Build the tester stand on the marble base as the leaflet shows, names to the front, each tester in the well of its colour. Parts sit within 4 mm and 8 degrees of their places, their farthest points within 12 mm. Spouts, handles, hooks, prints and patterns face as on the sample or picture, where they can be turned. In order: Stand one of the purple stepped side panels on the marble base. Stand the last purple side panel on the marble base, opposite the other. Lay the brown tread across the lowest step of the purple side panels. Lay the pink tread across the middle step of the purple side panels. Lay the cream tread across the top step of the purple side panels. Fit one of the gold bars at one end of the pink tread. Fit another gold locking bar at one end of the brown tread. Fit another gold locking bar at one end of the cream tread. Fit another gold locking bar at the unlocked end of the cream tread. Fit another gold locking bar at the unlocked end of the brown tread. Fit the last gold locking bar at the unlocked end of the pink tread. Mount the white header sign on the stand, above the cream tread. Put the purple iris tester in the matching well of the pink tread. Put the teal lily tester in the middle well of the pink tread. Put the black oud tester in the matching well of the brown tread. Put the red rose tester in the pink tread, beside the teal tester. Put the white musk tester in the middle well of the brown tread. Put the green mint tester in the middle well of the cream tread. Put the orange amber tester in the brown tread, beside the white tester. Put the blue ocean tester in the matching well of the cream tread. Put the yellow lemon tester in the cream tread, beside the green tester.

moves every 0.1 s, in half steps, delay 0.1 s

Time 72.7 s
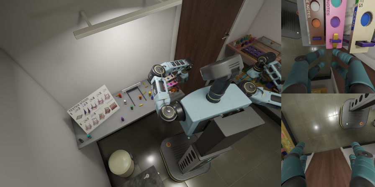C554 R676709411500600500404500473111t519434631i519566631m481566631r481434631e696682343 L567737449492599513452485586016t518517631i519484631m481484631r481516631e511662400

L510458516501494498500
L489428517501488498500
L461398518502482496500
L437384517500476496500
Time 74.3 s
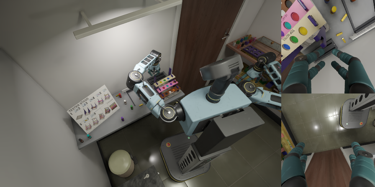C554 R676708411499600500404499473111t519434631i519566631m481566631r481434631e696683343 L505725461496598517400495503016t518517631i519484631m481484631r481516631e474659383

L408598529513428496500
L419592530514432498500
L440574525512444499500
L459552519509460500500
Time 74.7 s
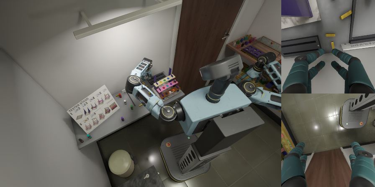C554 R676708411500600500404500473111t519434631i519566631m481566631r481434631e696683343 L488742466490597521408499460016t518517631i519484631m481484631r481516631e474667385

L479528509506478501500
hold
hold
hold
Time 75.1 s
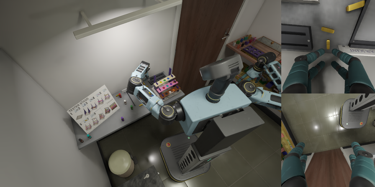C554 R676708411500600500404500473111t519434631i519566631m481566631r481434631e696683343 L484748468487597522415500448016t518517631i519484631m481484631r481516631e475669385

hold
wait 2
L500500500
hold
hold
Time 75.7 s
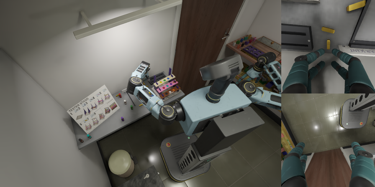C554 R676708411500600500404500473111t519434631i519566631m481566631r481434631e696682343 L484748469487597522415500448016t518517631i519484631m481484631r481516631e475669386

hold
L499518497
L499538497
L497550496
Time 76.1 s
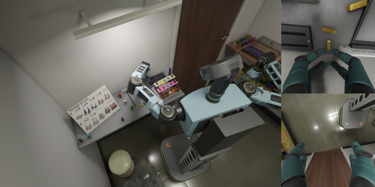C554 R676708411500600500404500473111t519434631i519566631m481566631r481434631e696682343 L485751469487597522415500448016t518517631i519484631m481484631r481516631e476671386

L497546496
L499530497
hold
hold
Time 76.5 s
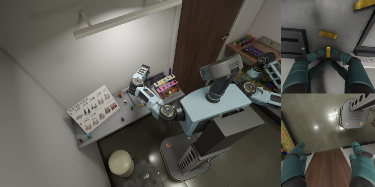C554 R676708411500600500404500473111t519434631i519566631m481566631r481434631e696682343 L484757468487597522415500448016t518517631i519484631m481484631r481516631e477674387

Lt500494500i500505500m500504500r500495500
hold
Li500505500m500504500r500495500
Lt500496498i500505498m500505498r500495498
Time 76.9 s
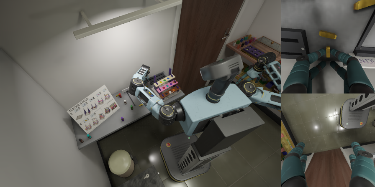C554 R676708411500600500404500473111t519434631i519566631m481566631r481434631e696682343 L484757468486597522415500448008t518512632i519488631m481488631r481512631e477674387

Lt500490495i500514493m500514494r500486493
Lt500485493i500522489m500520490r500479489
Lt500490496i500514493m500510495r500489495
Lt500494498i500509496m500504498r500496498
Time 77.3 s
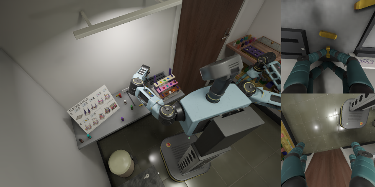C554 R676708411500600500404500473111t519434631i519566631m481566631r481434631e696682343 L484757468487597522415500448004t518510630i519490630m481494628r481505628e477674387

hold
hold
L499478497t500494498m500504499
L497456492
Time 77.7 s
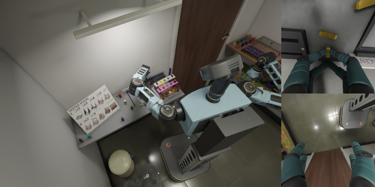C554 R676708411500600500404500473111t519434631i519566631m481566631r481434631e696683343 L484756468487597522415500448005t518510631i519489630m481493629r481506629e477674387

L491440466
L480442435e445448446
L462464408t500493497i500510496m500506497r500494498
L447490394500498500500t500492497i500512495m500507497r500493497
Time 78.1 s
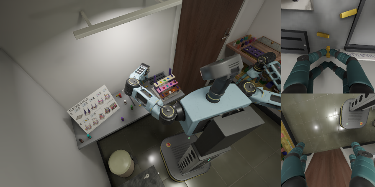C554 R676709411499600500404499473111t519434631i519566631m481566631r481434631e696682343 L481747460486596523415500448005t518510631i519489630m481493629r481506629e468666378

L440520390t500491496i500513494m500508496r500491496
L442538395t500490496i500515493m500510495r500490495
L453540412498498499500i500516492m500511494r500489494e457526426
L468534436t500492497i500514494m500509496r500491496
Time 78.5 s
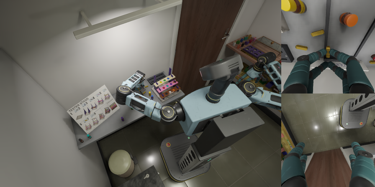C554 R676708411500600500404500473111t519434631i519566631m481566631r481434631e696682343 L471752441486596523415501447004t518510630i519489630m481494629r481505629e457667362

L484530462t500496499i500509497m500503499r500497499
L493532483t500497499i500505498m500501500r500499500
L500524496t500499499i500502499
Lt500500499i500499500m500500499r500500499
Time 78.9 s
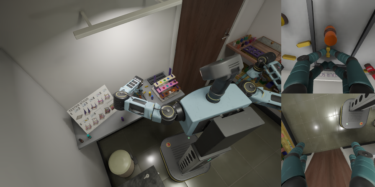C554 R676708411500600500404500473111t519434631i519566631m481566631r481434631e696682343 L469757437486596523415500447006t518511631i519489631m481493629r481506629e456670359

Lt500503500i500497500m500497500r500502500
Lt500503500i500497500r500503500
Li500497500m500498500
hold
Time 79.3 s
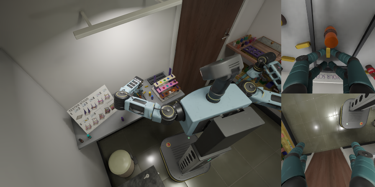C554 R676708411500600500404500473111t519434631i519566631m481566631r481434631e696682343 L469757437486596522415500447009t518513630i519487630m481490629r481509629e456670359

Li500497500
L499500497502500501500t500502501
hold
Lt500503501
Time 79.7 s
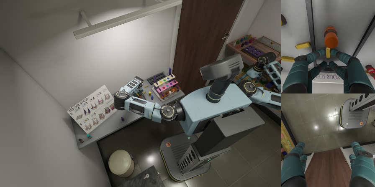C554 R676708411500600500404500473111t519434631i519566631m481566631r481434631e696682343 L469757437486596523415500447012t518513630i519485630m481490629r481510629e456670359

Li500500501
Li500502501
Lt500503501i500502500
L498498499
L498482499498500499500
L497462501496500498500m500499500
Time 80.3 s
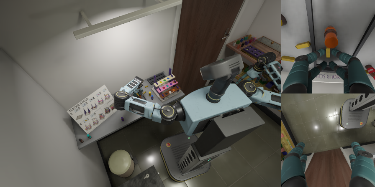C554 R676708411500600500404500473111t519434631i519566631m481566631r481434631e696682343 L469757437486596523415500447013t518515631i519486630m481490629r481510629e456670359

L494456508482500491500i500499500m500497501r500503500
L489462517471500482500m500496501r500505501
L488474523466498478500i500498501m500495502r500505502
L492484520470500480500
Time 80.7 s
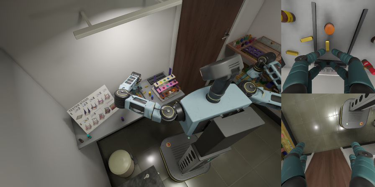C554 R676708410500600500404500473111t519434631i519566631m481566631r481434631e696682342 L468750438493599511415500447015t518516631i519485630m481487630r481513630e457668361

L496492512482500486500m500497501r500503501
hold
hold
hold
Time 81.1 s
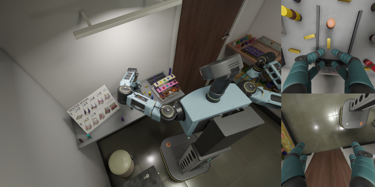C554 R676708411500600500404500473111t519434631i519566631m481566631r481434631e696682342 L467749441501600500416501446016t518516631i519484631m481484631r481516631e460669368

hold
L497520501499498502500
L496538503
L496550503
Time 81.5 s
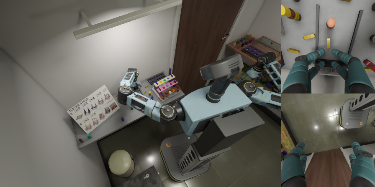C554 R676708411500600500404500473111t519434631i519566631m481566631r481434631e696682342 L467752441500600500416500446016t518516631i519484631m481484631r481516631e461670369

L497546501
L499532497
hold
hold
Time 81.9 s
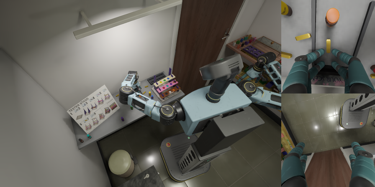C554 R676708411500600500404500473111t519434631i519566631m481566631r481434631e696682342 L467758441500600500416500446016t518516631i519484631m481484631r481516631e462673371

Lt500495500i500505500m500505500r500495500
hold
Lt500495500i500505500m500505500r500495500
Lt500488495i500518492m500517492r500482492
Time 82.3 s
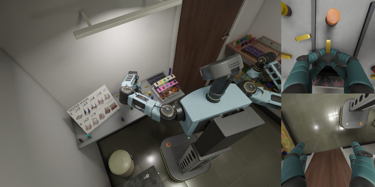C554 R676708411500600500404500473111t519434631i519566631m481566631r481434631e696682342 L467758441500600500416500446008t518512631i519488631m481488631r481512631e462673371

Lt500482490i500528484m500527484r500473484
Lt500485492i500523487m500520489r500480489
Lt500489495i500519490m500514493r500487493
hold
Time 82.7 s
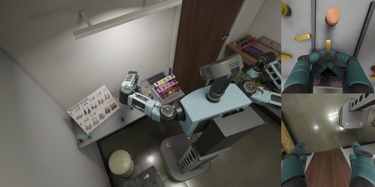C554 R676708411500600500404500473111t519434631i519566631m481566631r481434631e696682342 L467759441500600500416500446004t518509630i519490631m481494628r481505628e462673371

Li500520490r500486493
Lt500488495
L499496497
L501476498
L504450497t500489495i500518491m500512494r500488493
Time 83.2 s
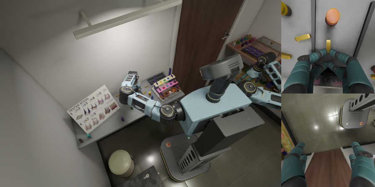C554 R676708411500600500404500473111t519434631i519566631m481566631r481434631e696682342 L467757441500600500416500446004t518510630i519490631m481494629r481505629e462673370

L523426487500506500500t500490495r500488494
L546412477500512500500i500517491m500511494r500489494e486454475
L577408466500520500500t500490496i500517492
L599410457498526499500i500518491m500513494r500488494
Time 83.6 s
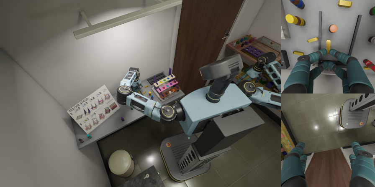C554 R676708410500600500404500474111t519434631i519566631m481566631r481434631e696682343 L474743438499600501413500451004t518510630i519490631m481494629r481505629e459665366

L614416455498532499500t500488494i500520489m500514492r500486492
L622422456498538499500t500488494i500520490
L627430460498542499500t500488495i500519491m500514493
L633436466496546498500t500488495i500520490m500514492
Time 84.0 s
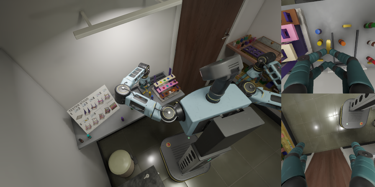C554 R676708411500600500404500474111t519434631i519566631m481566631r481434631e696682343 L495729431499600501404500471004t518510630i519490630m481495628r481505629e459659364

L636444472496550498500t500487494i500521488m500516491r500484491e535466545
L640448478496556498500e546464555
L644458487498562499500i500521489m500515492r500485492
L648466498498568499500
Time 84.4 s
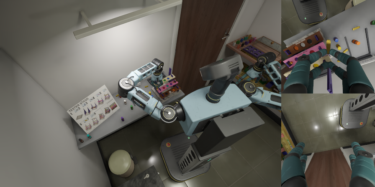C554 R676708411500600500404500473111t519434631i519566631m481566631r481434631e696682343 L520719427499600500400499504004t518510630i519490630m481495628r481505629e467653374

L649480508498572499500
L648490519498576499500
L647506529498578499500
L642522538498578499500
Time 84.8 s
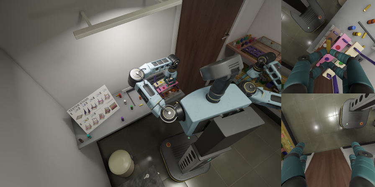C554 R676708411500600500404500473111t519434631i519566631m481566631r481434631e696682343 L546717430498600499412499548004t518510630i519490630m481495628r481505629e484652389

L633546547499574497500
L619566553499568497500
L596588554501556498500
L572600551503542499500
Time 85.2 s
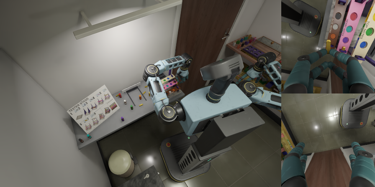C554 R676709411500600500404500473111t519434631i519566631m481566631r481434631e696682343 L568727440497600497440500580004t518510630i519490630m481495628r481505629e506660399

L545592539504526497500
L525574526504514497500
L509544514
L503520504
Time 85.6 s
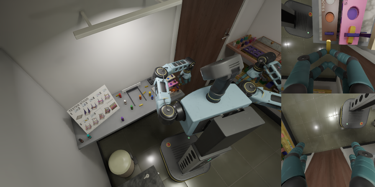C554 R676708411500600500404500473111t519434631i519566631m481566631r481434631e696682343 L574741446497600498450500587004t518510630i519490630m481495628r481505629e516669401

hold
hold
hold
L493510492500506500500
L488518485500512500500
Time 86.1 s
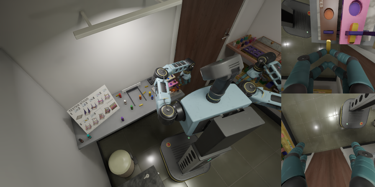C554 R676709411500600500404500473111t519434631i519566631m481566631r481434631e696682343 L574742446498600499450500587004t518510630i519490630m481495628r481505629e515670401

L482518482500512500500
L483510484
L487502491
hold
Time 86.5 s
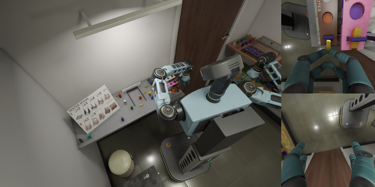C554 R676708411500600500404500473111t519434631i519566631m481566631r481434631e696682343 L572745444498600499455500589004t518510630i519490630m481495628r481505629e512670401

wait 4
L497500496
hold
hold
L496498498
hold
hold
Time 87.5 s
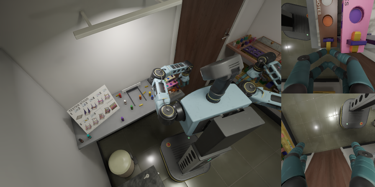C554 R676709411500600500404500473111t519434631i519566631m481566631r481434631e696682343 L571745443498600499455500589004t518510630i519490630m481495628r481505629e511670401

hold
Lt500494497i500511495m500508496r500492496
Lt499500500i500501500m500501500r500501500
Lt500502500i500498500m500498500r500502500
Lt500504500i500496500m500496500r500504500
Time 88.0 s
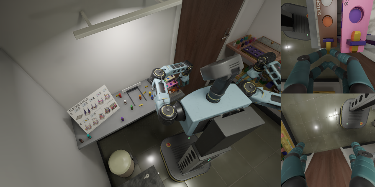C554 R676709411500600500404500473111t519434631i519566631m481566631r481434631e696682343 L571745443498600499455500589006t518511630i519489631m481494629r481507629e511670401

hold
hold
Li500498500m500496501r500504501
Lt501501501m500495502r500505502
